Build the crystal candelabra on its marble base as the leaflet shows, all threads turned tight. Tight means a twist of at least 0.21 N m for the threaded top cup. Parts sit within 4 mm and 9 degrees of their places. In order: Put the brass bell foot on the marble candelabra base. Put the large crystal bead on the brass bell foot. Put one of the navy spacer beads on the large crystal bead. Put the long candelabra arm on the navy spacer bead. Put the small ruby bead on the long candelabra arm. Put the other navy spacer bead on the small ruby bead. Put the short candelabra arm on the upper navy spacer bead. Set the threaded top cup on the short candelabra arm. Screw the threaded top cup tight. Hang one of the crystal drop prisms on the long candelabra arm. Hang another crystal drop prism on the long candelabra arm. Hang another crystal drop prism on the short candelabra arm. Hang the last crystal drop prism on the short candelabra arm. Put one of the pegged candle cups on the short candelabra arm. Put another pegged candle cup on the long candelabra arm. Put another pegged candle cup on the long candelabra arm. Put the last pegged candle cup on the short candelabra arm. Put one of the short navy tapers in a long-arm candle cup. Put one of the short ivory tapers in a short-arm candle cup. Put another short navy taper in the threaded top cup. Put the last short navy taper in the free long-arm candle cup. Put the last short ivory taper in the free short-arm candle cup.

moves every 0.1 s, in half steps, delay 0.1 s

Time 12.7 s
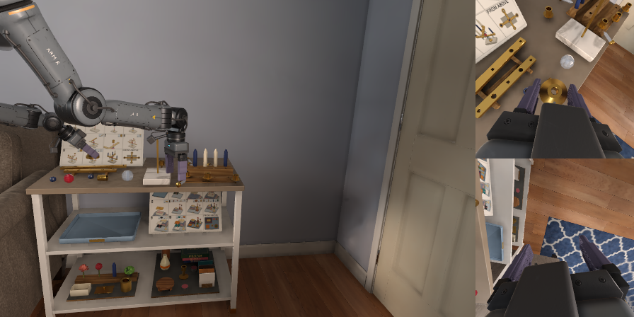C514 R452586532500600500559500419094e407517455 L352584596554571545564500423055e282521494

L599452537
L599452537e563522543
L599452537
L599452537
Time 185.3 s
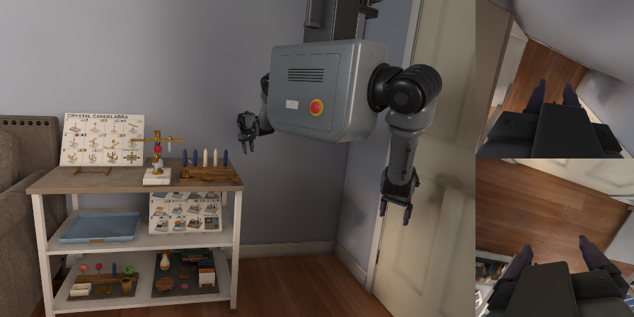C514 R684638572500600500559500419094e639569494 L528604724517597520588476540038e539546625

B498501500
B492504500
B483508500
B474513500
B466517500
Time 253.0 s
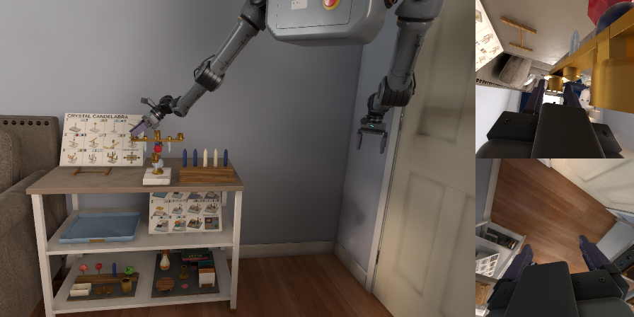C514 R660568603500600500577500436094e635499517 L386562612430563467542500409039e478494571

L520484516501504498500
L526478529501506498500e504504495
L533480555503514497500e509506502
L538490577504524495500
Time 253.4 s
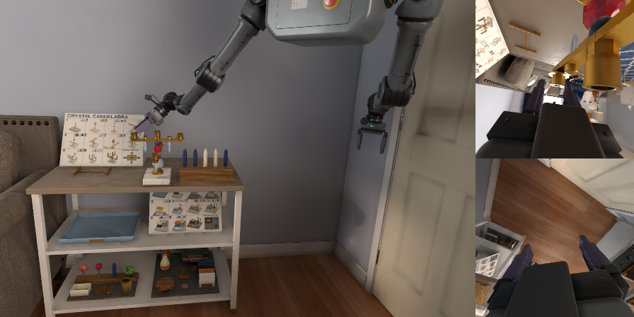C514 R660568603500600500577500436094e635499517 L391559617429564471538501408039e479495569

L542508591503532493500
L547524600504538488500
L563536600505542484500
L577542589505542481500
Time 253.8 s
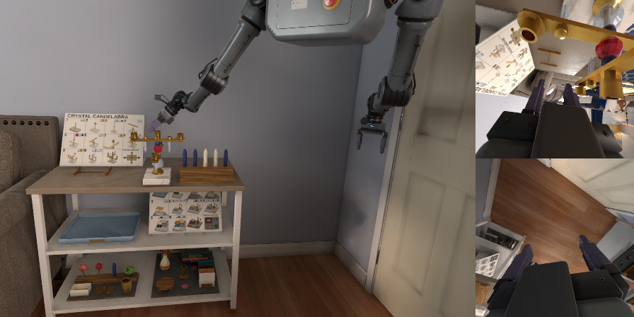C514 R660568603500600500577500436094e635499517 L401562638429570491514502401039e482497571

L590544570502540476500e545526495
L602546552500538472500e550528492
L611546531496534471500e551528482
L613544510491530470500
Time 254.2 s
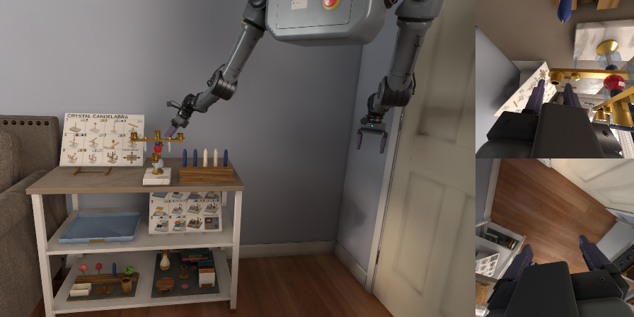C514 R660568603500600500577500436094e635499517 L422571652444582511485502401039e492502570

L602538492490524471500
L586532483490520474500
L559522484492514481500
L534512487495508491500
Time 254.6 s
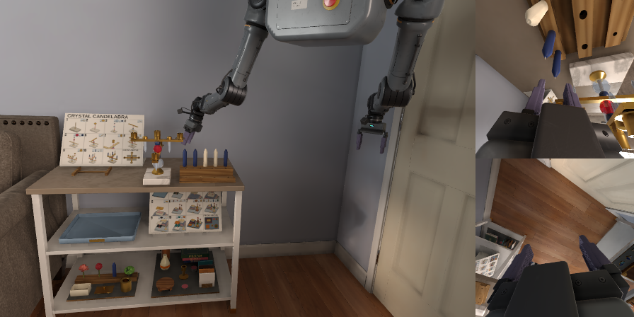C514 R660568603500600500577500436094e635499517 L444580650465593512467500406039e503507565

L516506493497504495500
L508506496
L504502498
hold
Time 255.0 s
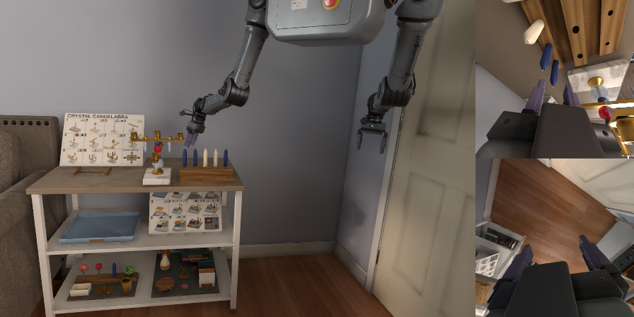C514 R660568603500600500577500436094e635499517 L447581649468594511465499406039e504508564

hold
hold
L495508503
L491520505
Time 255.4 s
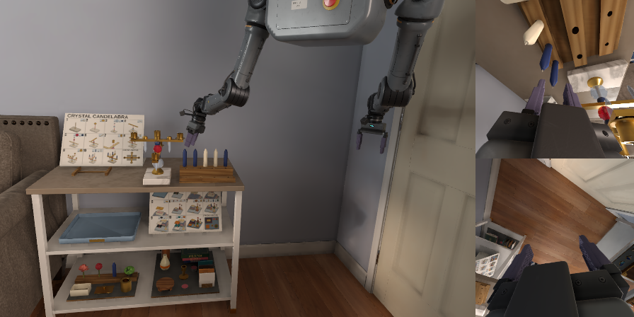C514 R660568603500600500577500436094e635499517 L447581649468594511465499406039e504508564

L485534506501498498500
L482546506
L481552508e493490541
L481552508e493486543
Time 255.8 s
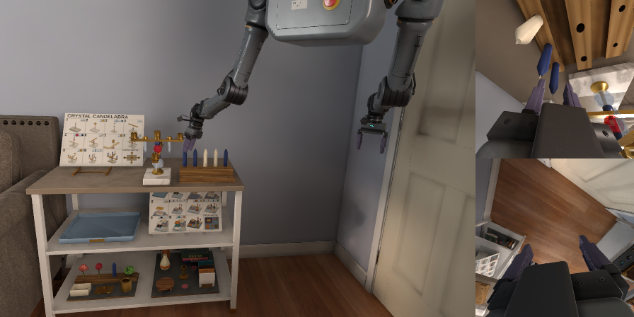C514 R660568603500600500577500436094e635499517 L443591650468594511466500406039e502506571

L485544506
L487534503
L492524501
L497512503
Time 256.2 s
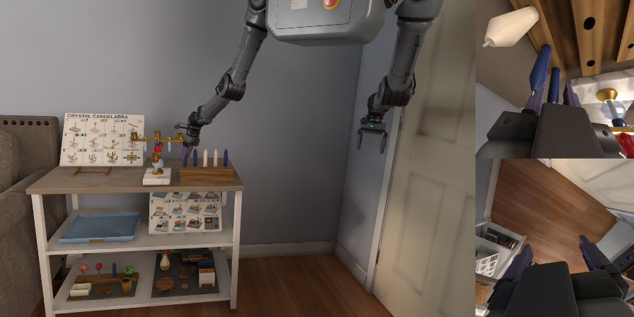C514 R660568603500600500577500436094e635499517 L440599651468594511466500406039e500503578

L499504502
L500502500
hold
hold
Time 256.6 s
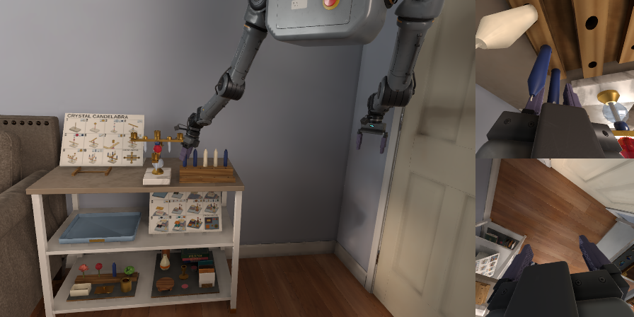C514 R660568603500600500577500436094e635499517 L440600652468594512466500406039e499503579

L500500500500500500473
L500500500
hold
hold
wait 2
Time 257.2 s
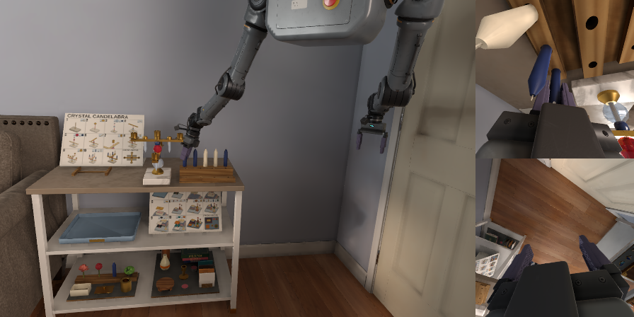C514 R660568603500600500577500436094e635499517 L440600652468594512466500406022e499503579

L500498500
L500494500
L500488500
L498480499
